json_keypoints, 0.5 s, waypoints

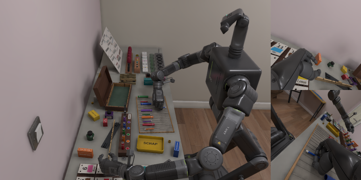R 333 -149 4, 0 5 -100, -6 100 5, 0, tips 17 37 106, 20 53 108, 6 44 66, -10 41 59, -21 41 54. L 631 334 93, 26 -90 -34, -96 -27 0, 12, tips 15 -28 125, 15 -66 125, 6 -43 74, -10 -41 66, -21 -39 60. Base. Camera 493 1087 980, 0 -83 -56, -100 -2 2
{"right": {"points": [333.4, -154.8, 124.1, 333.8, -158.5, 3.7, 332.6, -138.6, 4.8], "thumb": [17.3, 36.5, 105.6], "index": [19.6, 53.1, 108.0], "middle": [6.3, 44.3, 66.0], "ring": [-9.7, 41.4, 59.2], "little": [-21.3, 40.6, 53.6]}, "left": {"points": [600.3, 442.7, 134.4, 616.0, 330.0, 93.2, 646.3, 338.6, 93.2], "thumb": [14.7, -28.1, 124.5], "index": [15.0, -65.9, 125.1], "middle": [6.2, -43.4, 74.2], "ring": [-9.9, -40.6, 66.0], "little": [-21.4, -39.1, 59.9]}, "base": [0.0, 0.0, 0.000]}

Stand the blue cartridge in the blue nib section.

{"right": {"points": [332.4, -155.4, 130.7, 333.3, -158.4, 10.3, 332.0, -138.5, 11.5], "thumb": [17.4, 38.9, 104.3], "index": [19.9, 50.5, 106.8], "middle": [6.3, 44.4, 65.9], "ring": [-9.8, 41.6, 59.1], "little": [-21.0, 40.5, 53.5]}, "left": {"points": [600.4, 442.4, 134.5, 615.9, 329.7, 93.1, 646.0, 338.2, 93.1], "thumb": [14.5, -28.2, 124.5], "index": [14.7, -65.6, 126.0], "middle": [6.6, -43.6, 74.7], "ring": [-9.9, -40.6, 66.1], "little": [-20.7, -38.9, 59.1]}, "base": [-0.2, 0.1, 0.000]}
